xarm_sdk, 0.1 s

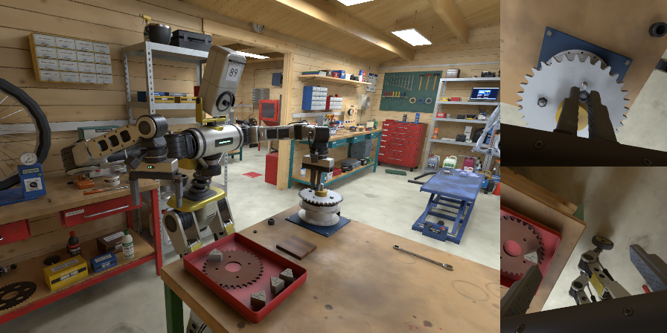R 239 -437 211, 0 0 -100, -86 -51 0, 110. L 493 104 164, 0 0 -100, -100 5 0, 12. Base. Camera 826 -851 500, -54 80 -26, 82 57 3
right.set_servo_cartesian([239.0, -437.2, 211.5, -179.8, 0.0, -59.1])
right.set_gripper_position(848)
left.set_servo_cartesian([492.6, 103.7, 163.7, -179.9, -0.3, -93.0])
left.set_gripper_position(95)
base.move(0.0, 0.0, 0.0)

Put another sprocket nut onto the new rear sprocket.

left.set_servo_cartesian([492.3, 104.1, 158.1, -179.9, -0.3, -93.0])
left.set_gripper_position(1)
